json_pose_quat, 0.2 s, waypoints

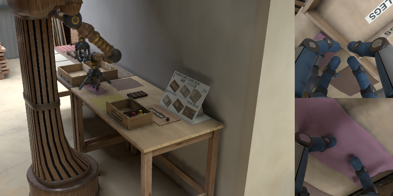R 419 184 874, 0 0 -100, -1 100 0, 48, tips 0 -34 179, 146 0 158, 0 34 179, -146 0 158. L 409 398 1068, 0 0 -100, -1 100 0, 28, tips 0 24 179, 24 0 179, 0 -24 179, -24 0 179. Base. Camera -839 -2602 2045, 50 77 -39, 84 -54 1
{"right": {"position": [0.419, 0.184, 0.874], "rotation": [0.001, 0.005, -1.000, 0.002], "gripper": 0.048, "thumb": [0.000, -0.034, 0.179], "index": [0.146, 0.000, 0.158], "middle": [0.000, 0.034, 0.179], "ring": [-0.146, 0.000, 0.158]}, "left": {"position": [0.409, 0.398, 1.068], "rotation": [0.001, -0.003, 1.000, 0.002], "gripper": 0.028, "thumb": [0.000, 0.024, 0.179], "index": [0.024, 0.000, 0.179], "middle": [0.000, -0.024, 0.179], "ring": [-0.024, 0.000, 0.179]}, "base": [0.000, 0.000, 0.000]}

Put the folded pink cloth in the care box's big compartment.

{"right": {"position": [0.419, 0.184, 0.873], "gripper": 0.047}, "left": {"index": [0.023, 0.000, 0.179]}}
